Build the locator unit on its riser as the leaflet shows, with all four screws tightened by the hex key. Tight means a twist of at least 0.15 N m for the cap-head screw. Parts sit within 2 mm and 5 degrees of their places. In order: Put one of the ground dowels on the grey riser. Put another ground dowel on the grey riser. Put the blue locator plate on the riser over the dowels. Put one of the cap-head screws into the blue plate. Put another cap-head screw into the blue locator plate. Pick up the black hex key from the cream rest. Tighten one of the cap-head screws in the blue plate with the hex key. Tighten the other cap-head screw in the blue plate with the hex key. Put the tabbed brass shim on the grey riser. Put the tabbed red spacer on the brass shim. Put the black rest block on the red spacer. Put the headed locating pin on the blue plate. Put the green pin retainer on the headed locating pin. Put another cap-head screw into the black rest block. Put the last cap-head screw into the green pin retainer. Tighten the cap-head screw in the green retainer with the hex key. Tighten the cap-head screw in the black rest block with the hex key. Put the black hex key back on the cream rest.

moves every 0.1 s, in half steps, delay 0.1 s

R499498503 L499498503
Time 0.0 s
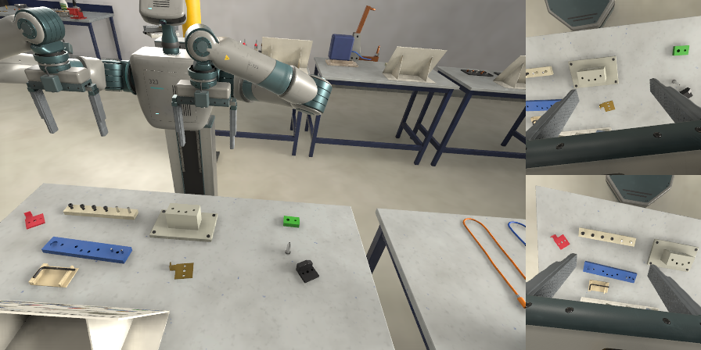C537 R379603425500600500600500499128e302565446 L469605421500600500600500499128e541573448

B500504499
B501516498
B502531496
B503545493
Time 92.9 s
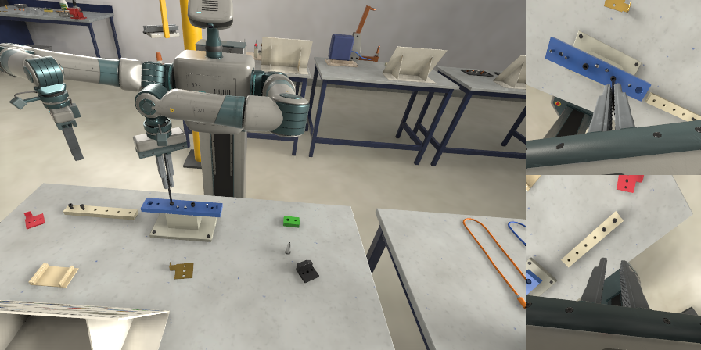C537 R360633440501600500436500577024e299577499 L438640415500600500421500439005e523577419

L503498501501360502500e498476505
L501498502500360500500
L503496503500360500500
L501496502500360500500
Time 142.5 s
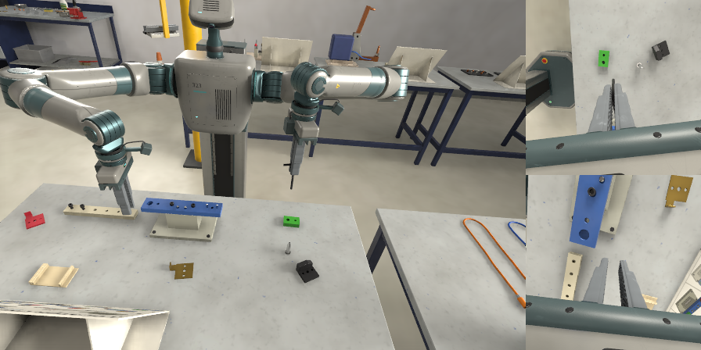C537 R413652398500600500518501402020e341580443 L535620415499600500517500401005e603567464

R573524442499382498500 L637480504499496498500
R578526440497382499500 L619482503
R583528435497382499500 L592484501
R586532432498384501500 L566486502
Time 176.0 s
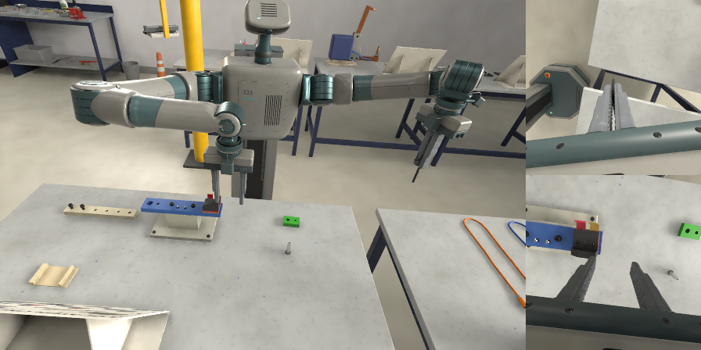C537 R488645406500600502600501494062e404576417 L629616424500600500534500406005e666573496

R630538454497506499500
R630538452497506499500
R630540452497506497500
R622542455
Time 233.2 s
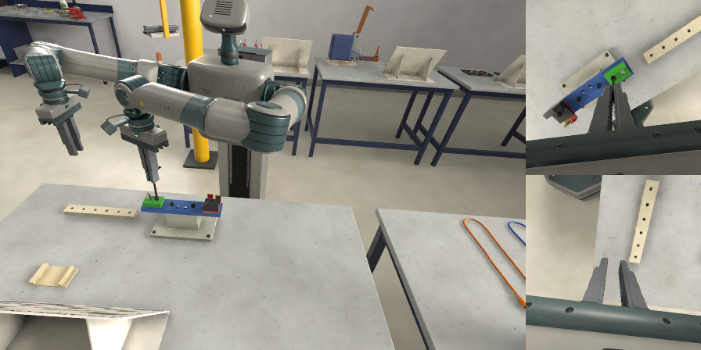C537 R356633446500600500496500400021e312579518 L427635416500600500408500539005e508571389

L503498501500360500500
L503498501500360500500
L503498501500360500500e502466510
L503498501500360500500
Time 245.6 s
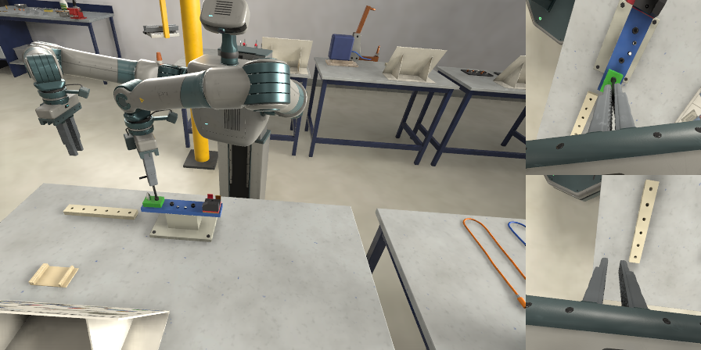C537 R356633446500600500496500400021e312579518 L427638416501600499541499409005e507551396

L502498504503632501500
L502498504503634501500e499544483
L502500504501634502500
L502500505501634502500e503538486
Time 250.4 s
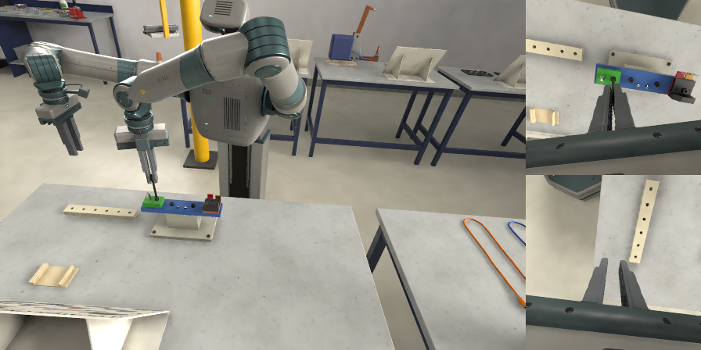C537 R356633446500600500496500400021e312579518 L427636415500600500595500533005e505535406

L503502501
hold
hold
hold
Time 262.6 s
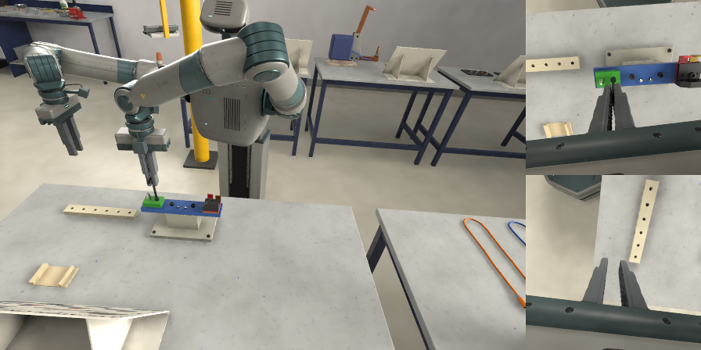C537 R356633446500600500496500400021e312579518 L427638415500600499600499495005e505538405

L502500504503626501500
L502500504502628499500
L502500504500628500500e503550472
L502500504502628499500
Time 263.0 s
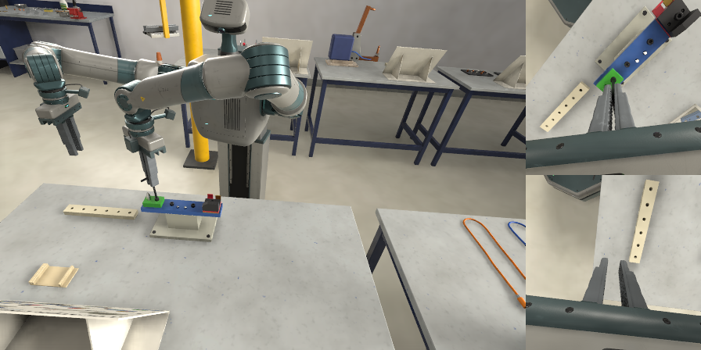C537 R356633446500600500496500400021e312579518 L427638415500600500571500429005e507546399

L502500504503626501500
L502500504503626501500e502546480
L502500504501626502500
L502500504501624502500
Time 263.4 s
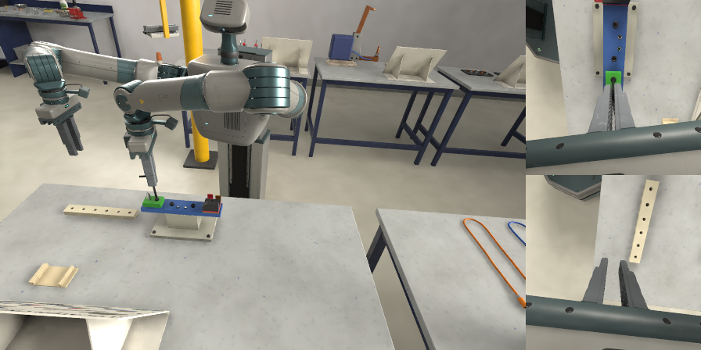C537 R356633446500600500496500400021e312579518 L427638416500600500505500400005e507554395

L502500504500602500500
L502500504500576500500e496526491
L501500502500544500500
L501500502498524501500
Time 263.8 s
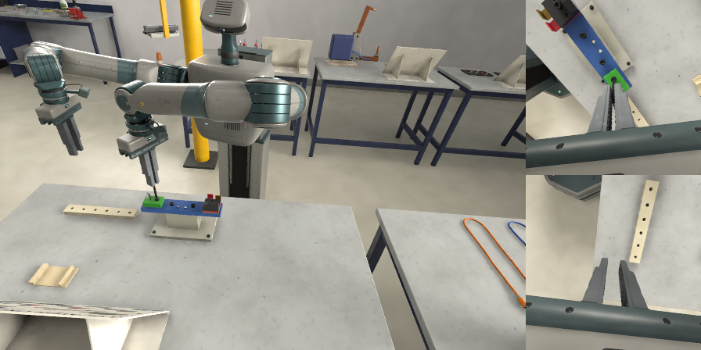C537 R356633446500600500496500400021e312579518 L427638416500600501447501415006e508559393

hold
hold
hold
L501500502498472501500
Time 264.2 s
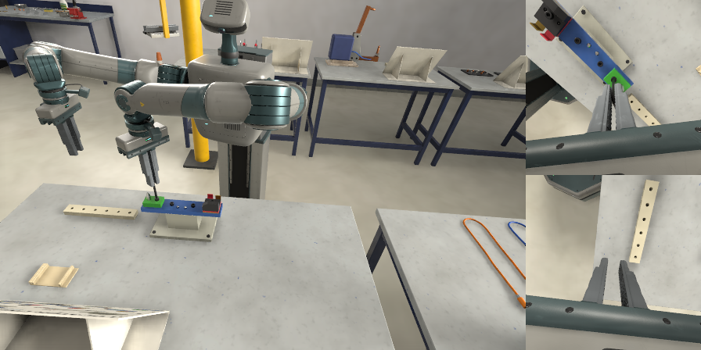C537 R356633446500600500496500400021e312579518 L427638416500600501439501421007e508560392

L501496502498448501500
L503478501498442501500e500472511
L509458500498450501500e510460513
L531440495500444500500e534448513
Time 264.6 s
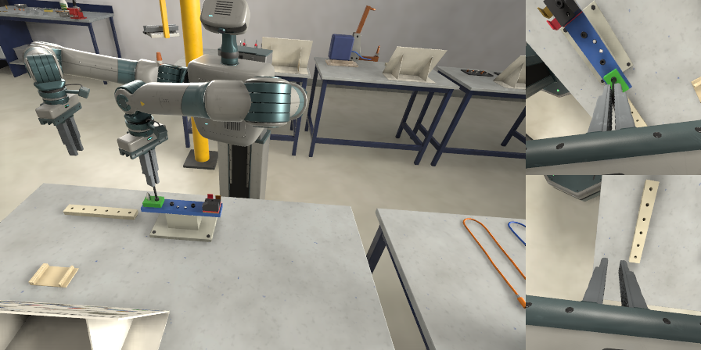C537 R356633446500600500496500400021e312579518 L427638416500600500457500410006e508558393

L556440493500426500500e558446512
L577454486500408500500e575448511
L584468483500396500500e581452511
L585482485502392499500e579458511
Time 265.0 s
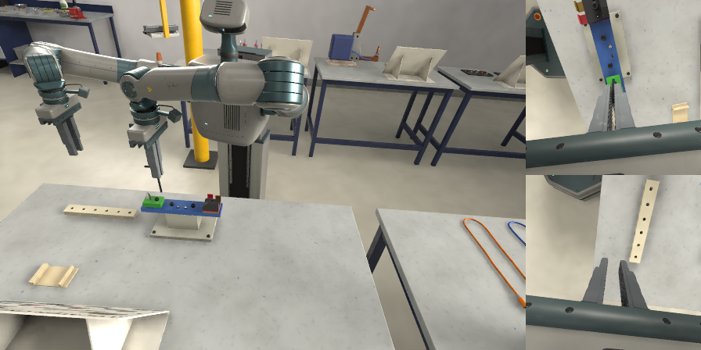C537 R356633446500600500496500400021e312579518 L433629415500600499494499400005e516549396

L583490486502390499500e576460515
L581494486502388499500e575462517
L582496484500388500500e574464520
L585496485500388500500e577466521
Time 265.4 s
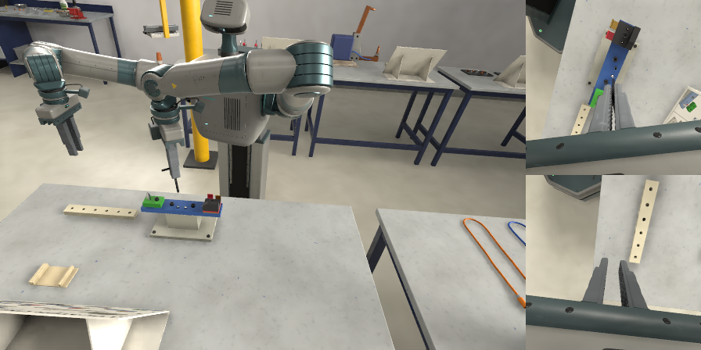C537 R356633446500600500496500400021e312579518 L447627412500600500555500416005e529541398

L589498483500392500500e578468525
L587502484500400500500
L583508486500414500500
L565518489500436500500
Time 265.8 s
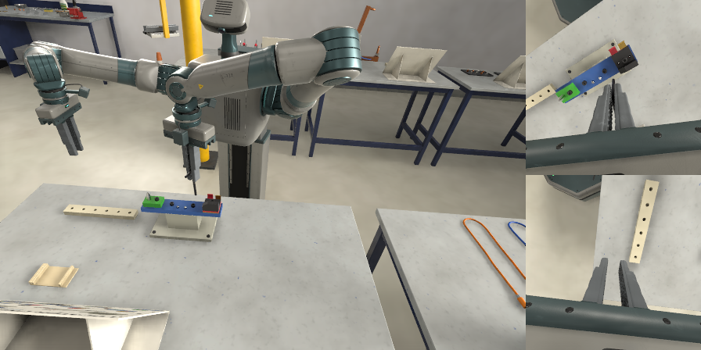C537 R356633446500600500496500400021e312579518 L461627409499600500594500465005e543536402

L545524493500458500500
L525522498502478499500
L511512500
hold
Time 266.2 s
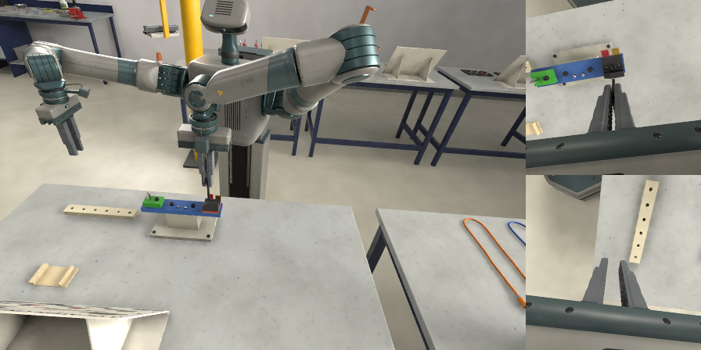C537 R356633446500600500496500400021e312579518 L470630407500600500600500494005e551535404

hold
hold
L504500514498500501500
L504504524
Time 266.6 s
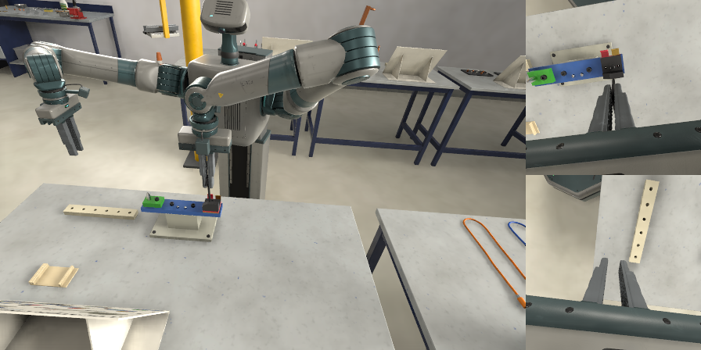C537 R356633446500600500496500400021e312579518 L470631407500600501600500495005e551536404

L504510533
L504516533e484494503
L503520527
L504518518
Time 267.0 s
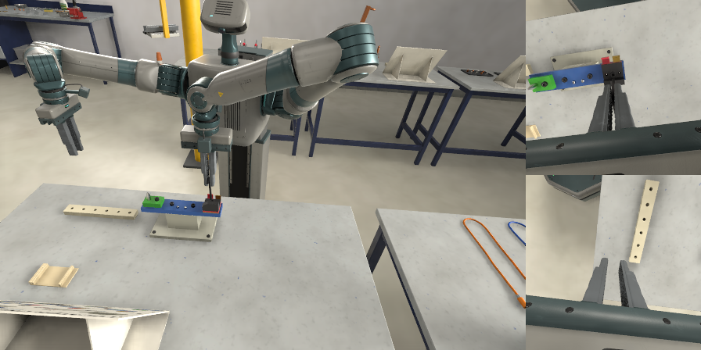C537 R356633446500600500496500400021e312579518 L470633412500600500600500496005e550535404

L504512509
hold
hold
hold
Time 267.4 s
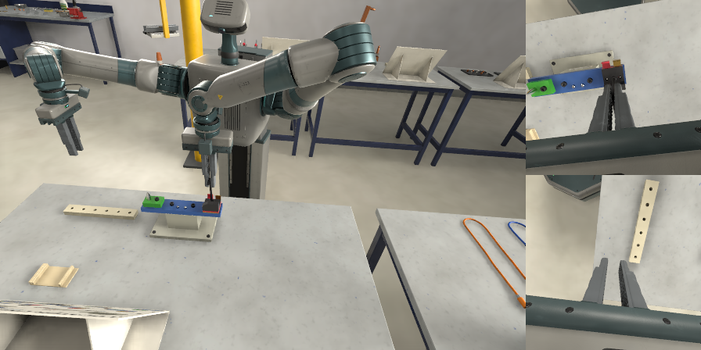C537 R356633446500600500496500400021e312579518 L470635414500600500600500495005e548534404

L501500502
L503504501
L503508501
L503510501
L503508501
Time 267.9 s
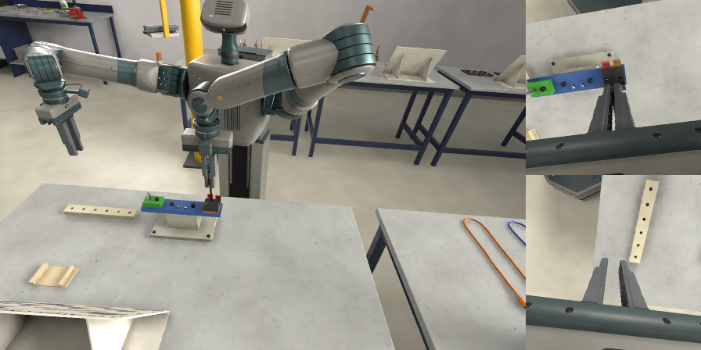C537 R356633446500600500496500400021e312579518 L470636414500600500600500496005e548535404

hold
hold
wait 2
L501498502500544500500
L501498502500586500500
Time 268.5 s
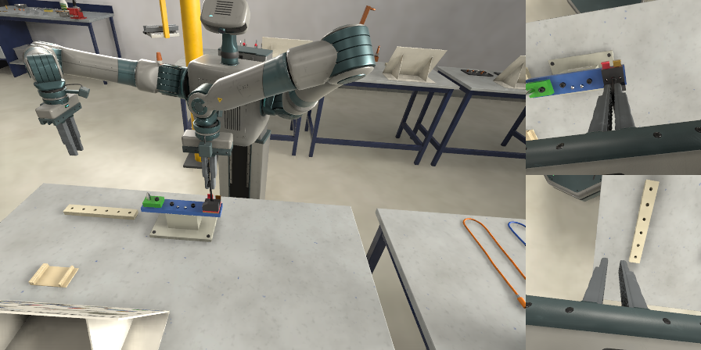C537 R356633446500600500496500400021e312579518 L470637414500600500600500496005e548535403

L501498502500622500500e508544473
L501498502500632500500
L502498504500634500500
L502498504500634500500e507544477
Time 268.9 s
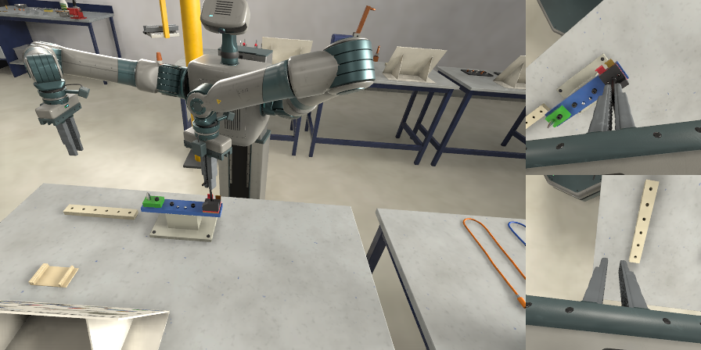C537 R356633446500600500496500400021e312579518 L470637414500600500581500442005e549541400

L502498504500636500500
L502500504501636502500e505544481
L502500504501636502500
L502500504501636502500
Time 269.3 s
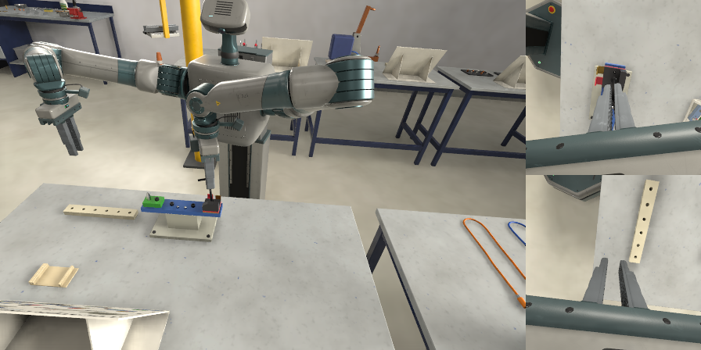C537 R356633446500600500496500400021e312579518 L470637414501600500517499401005e550548396

L502500504500636500500e505542481
L502500504500634500500
L502500504500634500500e504536485
L503500503501634502500
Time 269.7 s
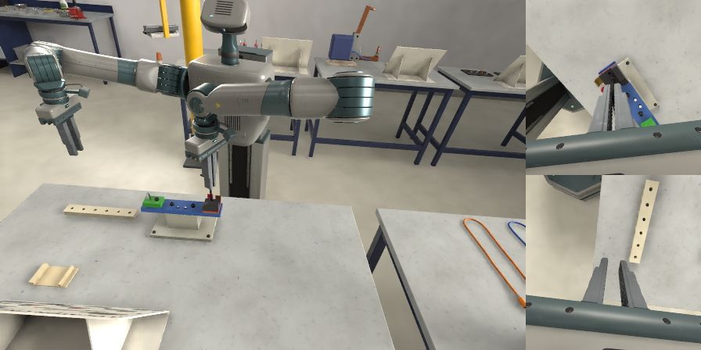C537 R356633446500600500496500400021e312579518 L470637414501600499442500418005e551555393

L503500503503636501500
L503500503503636501500e505538487
L503500503500636500500
L503500503500636500500
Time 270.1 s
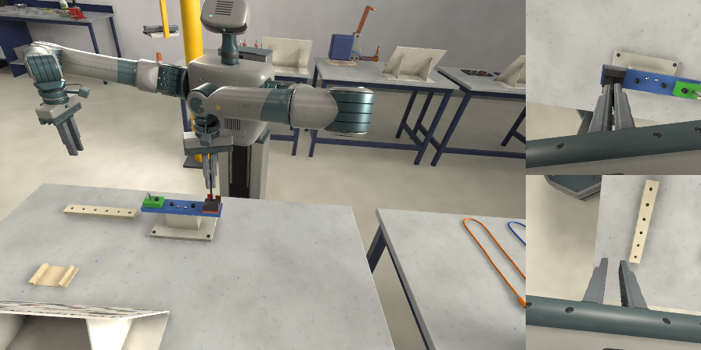C537 R356633446500600500496500400021e312579518 L470637414500600500402500483005e551561391

L503500503500636500500e502538488
L503500501502636499500
L503500501502636499500e502534490
L503500501502634499500
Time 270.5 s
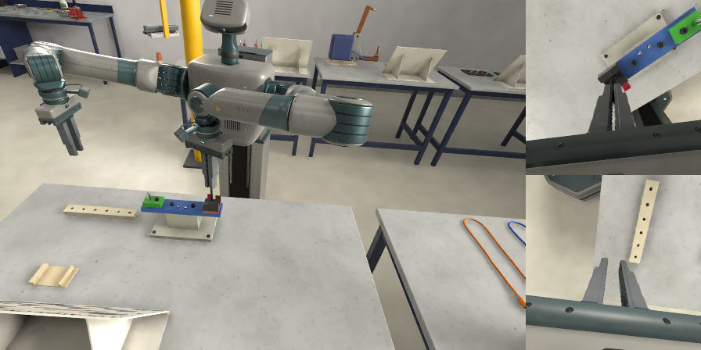C537 R356633446500600500496500400021e312579518 L470637414500600499418501557005e551566389

L503500501501626502500
L503498501501610502500
L503490501501576502500e503516497
L503484501500534500500e503494501
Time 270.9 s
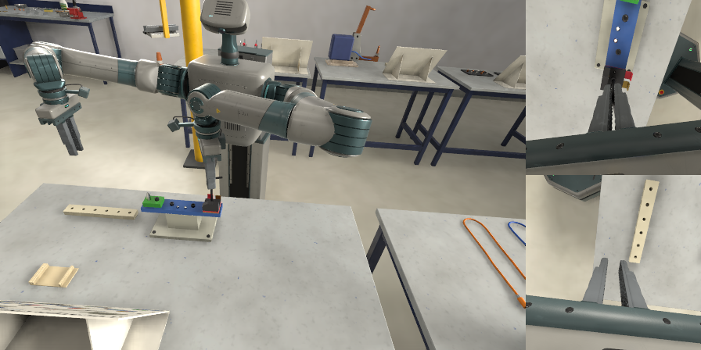C537 R356633446500600500496500400021e312579518 L471637414500600499478501598005e551572388

L503482501500480500500
L503488501500434500500
L503496503500396500500
L503498501501376502500e504472509
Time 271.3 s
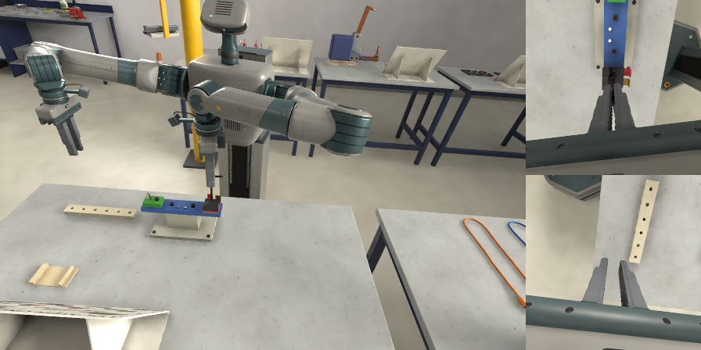C537 R356633446500600500496500400021e312579518 L471635414500600500480500598005e551570388

L501498502501366502500
L501498502501362502500
L502498504500360500500e500464511
L502498504500360500500
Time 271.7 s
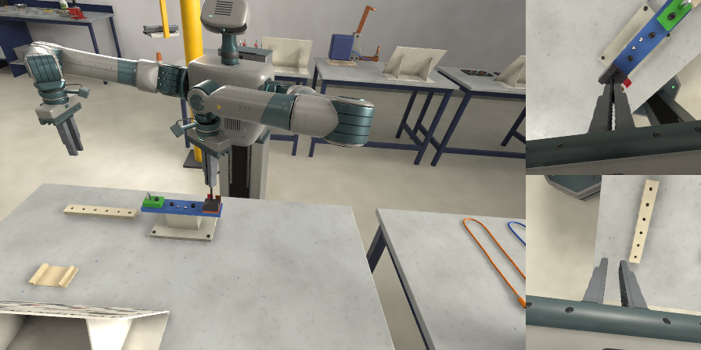C537 R356633446500600500496500400021e312579518 L470635414500600500419500559005e552565390

L502498504500360500500
L501498502500360500500e495464513
L503498501500360500500
L502498499500360500500e496458517
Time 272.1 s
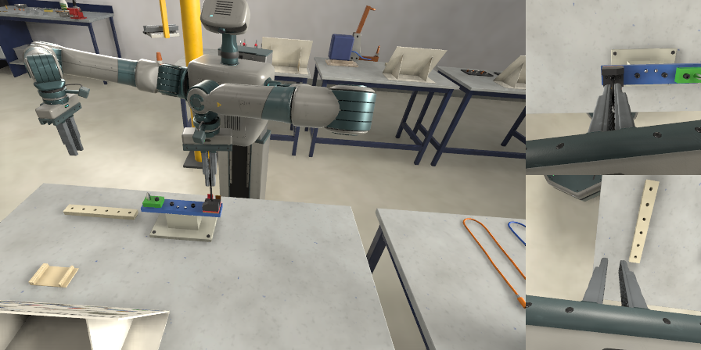C537 R356633446500600500496500400021e312579518 L470635414500600500402500482005e552559392

L503498501500360500500
L500498500500360500500
L500498500500360500500e494462516
L502498499500360500500
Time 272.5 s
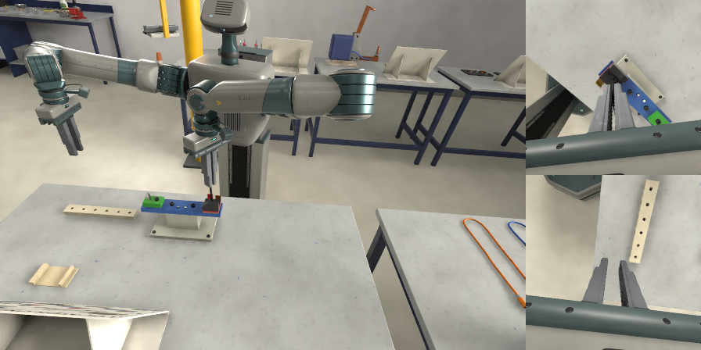C537 R356633446500600500496500400021e312579518 L470635414500600500446500416005e551552395

L503498501498360501500e492456521
L503498501498360501500
L503498501500360500500e493456523
L502498499501360502500
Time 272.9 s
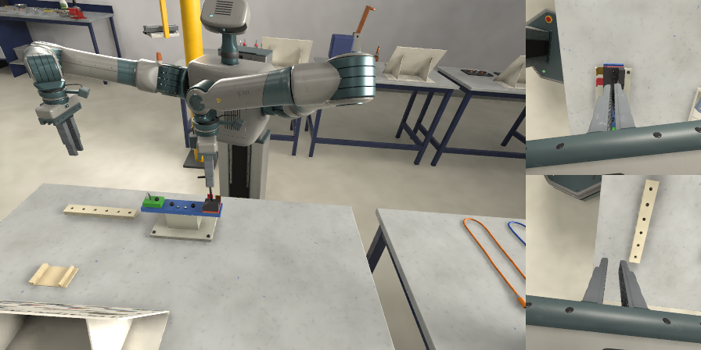C537 R356633446500600500496500400021e312579518 L470635414500600500523499403005e550545398

L504498498501360502500e492454527
L504498500501360502500
L504498500500360500500
L505498502500360500500e481450532
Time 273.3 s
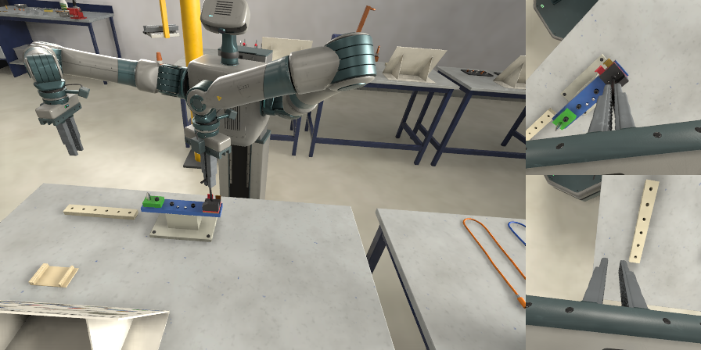C537 R356633446500600500496500400021e312579518 L470635413500600500587500450005e549537402

L504498500500360500500
L505498502498366501500
L503498503498388501500
L503498503500418500500e483468525
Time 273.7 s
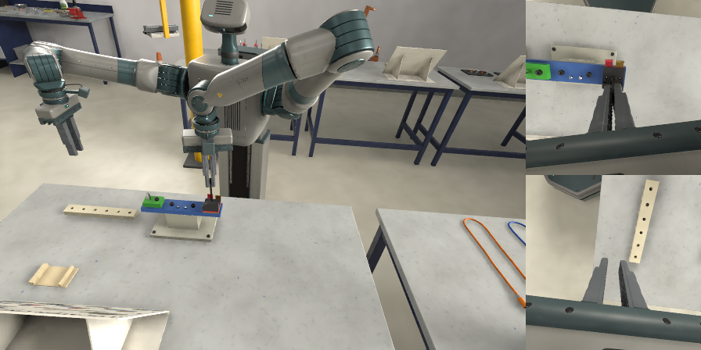C537 R356633446500600500496500400021e312579518 L470635413500600500596500528005e546529408

L503500501501452502500
L502502499
hold
hold
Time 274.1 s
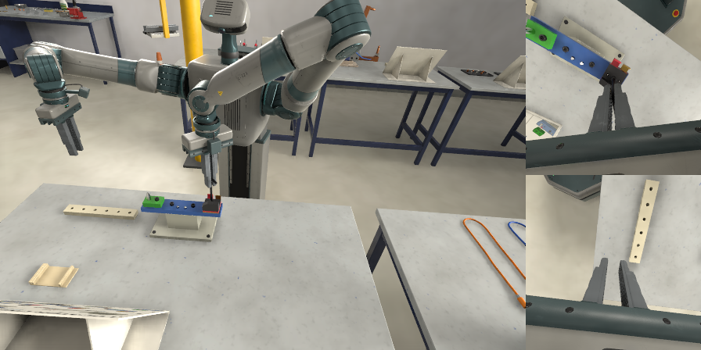C537 R356633446500600500496500400021e312579518 L470635414500600500579500561005e544525411

hold
hold
L503502503
L503504503
L503508503500498500500
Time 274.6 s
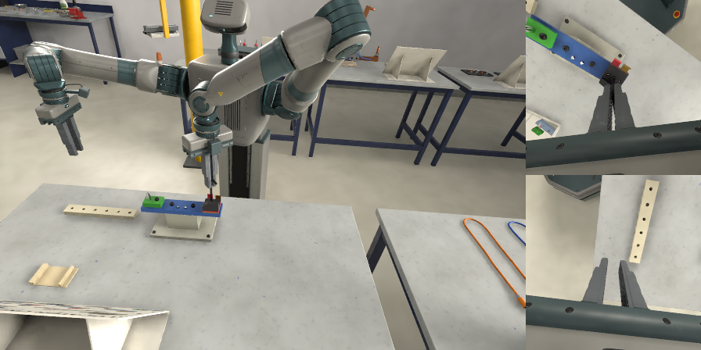C537 R356633446500600500496500400021e312579518 L470636413500600500579500561005e544525411

L503508501
L503506501
hold
hold
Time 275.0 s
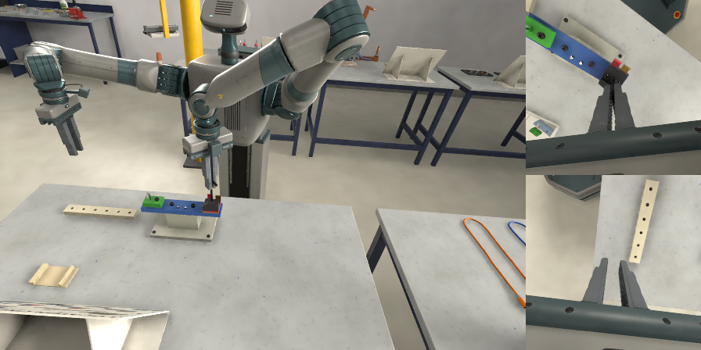C537 R356633446500600500496500400021e312579518 L470637413500600500579500562005e543525411

L503500503
hold
hold
L501498502500544500500
L501498502500586500500
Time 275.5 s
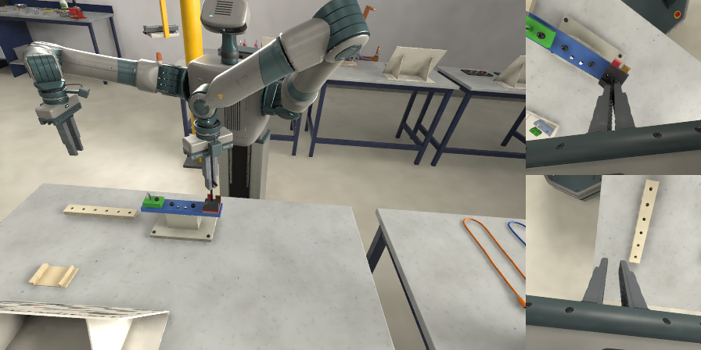C537 R356633446500600500496500400021e312579518 L470637414500600500579500562005e543525411

L501498502500620500500e518550462
L501498502500630500500
L501498502500632500500
L501498502500634500500e515552465
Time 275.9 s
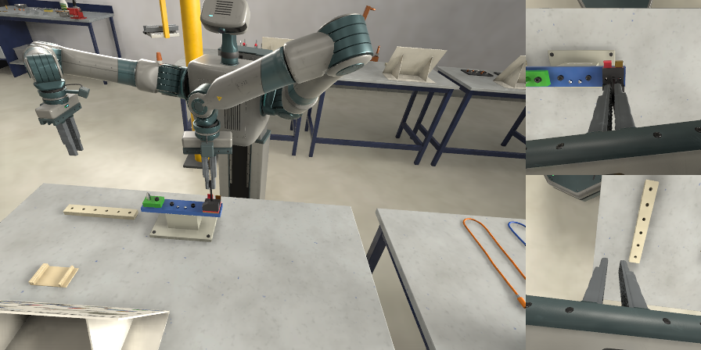C537 R356633446500600500496500400021e312579518 L470637414500600499600500500005e546531406

L501500502502634499500
L501500502502634499500e511548471
L502500504500632500500
L502500504501632502500
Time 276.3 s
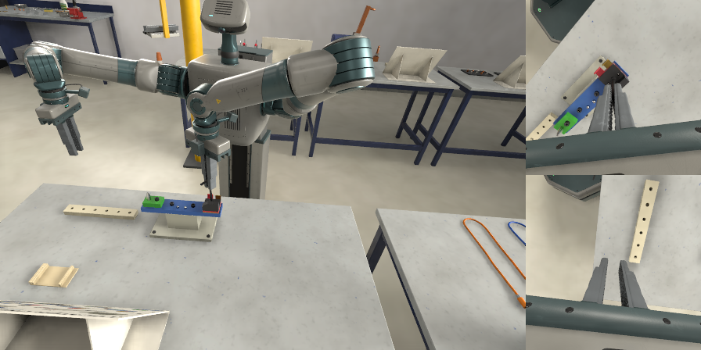C537 R356633446500600500496500400021e312579518 L470637414501600500572499430005e548540401

L502500504500634500500e505546476
L502500504502634499500
L502500504500634500500e505540481
L502500504500634500500
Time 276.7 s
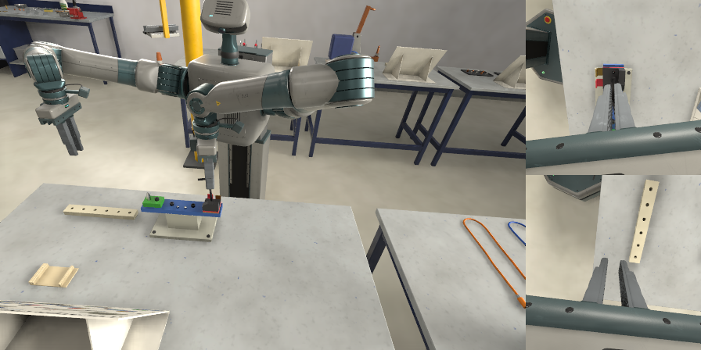C537 R356633446500600500496500400021e312579518 L470637414501600500503500400005e550547397

L502500504501634502500
L503500503501634502500e506540484
L503500503503632501500
L503500503500632500500
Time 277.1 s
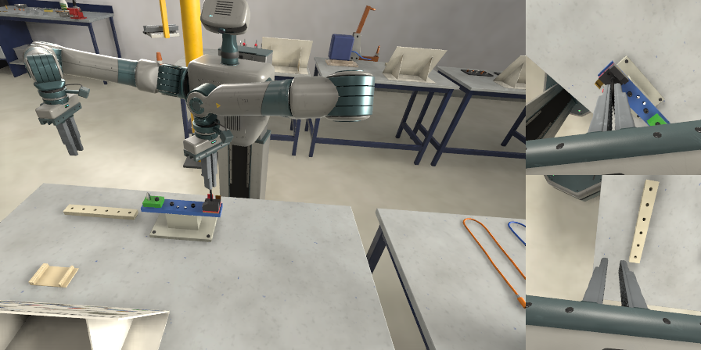C537 R356633446500600500496500400021e312579518 L470637414500600500432500427005e551553394

L503500503500632500500e504538485
L503500503500634500500
L503500503502634499500
L503500503500634500500e503536488
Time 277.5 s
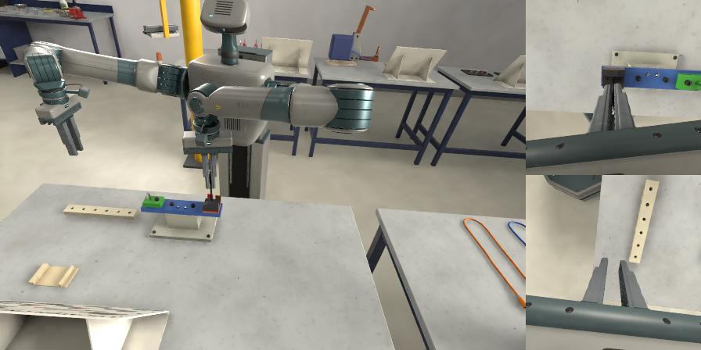C537 R356633446500600500496500400021e312579518 L470637414500600499400500494005e551559392

L503500501503634501500
L503500501503634501500
L503500501502634499500e502536488
L503500501500632500500
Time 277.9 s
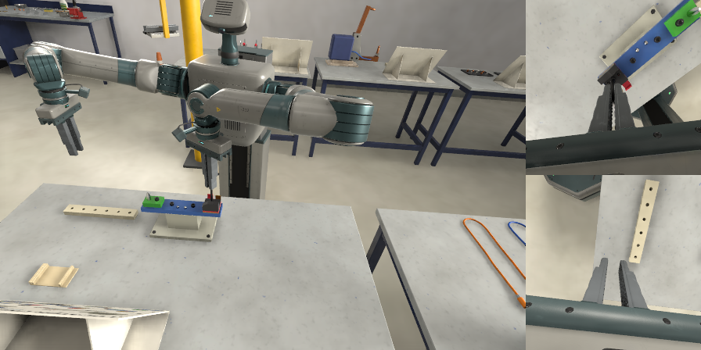C537 R356633446500600500496500400021e312579518 L470637414500600500425500566005e551565390

L503500501500624500500
L503498501501610502500e501530493
L503490501501576502500
L503484501501534502500
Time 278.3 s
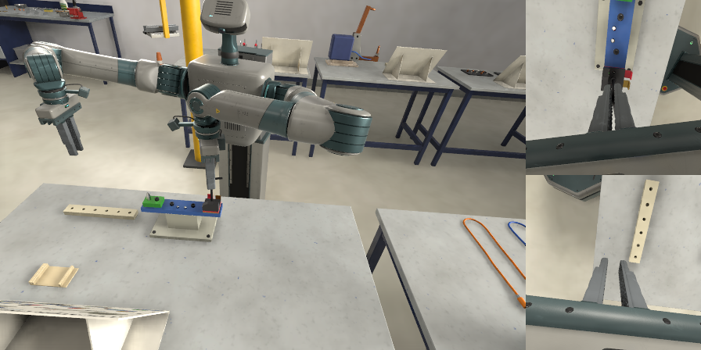C537 R356633446500600500496500400021e312579518 L471637414500600500485501599005e551570388

L503482501500480500500
L503488501500434500500e502480505
L503496503500396500500e503472507
L503498503500376500500
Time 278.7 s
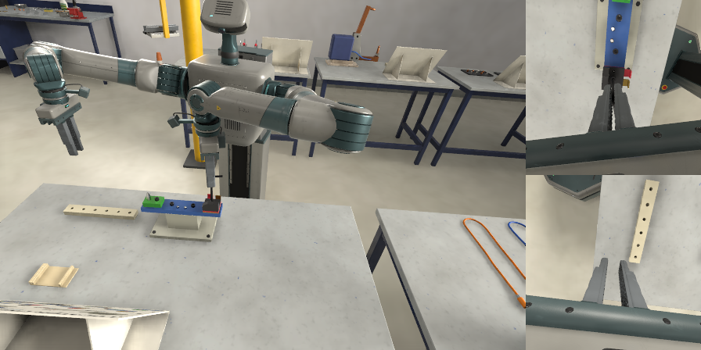C537 R356633446500600500496500400021e312579518 L471635414500600500473500596005e551569388

L503498503500366500500
L501498502500362500500e500466511
L501498502498360501500
L501498502498360501500
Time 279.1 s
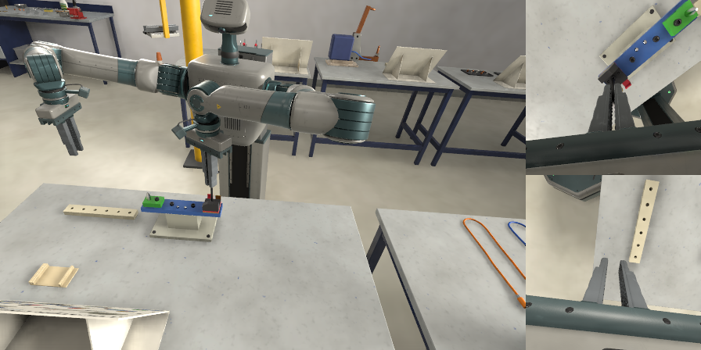C537 R356633446500600500496500400021e312579518 L471635414500600500413500550005e552564390

L502498504498360501500e499464513
L501498502501360502500
L501498502501360502500e498460516
L503498501500360500500
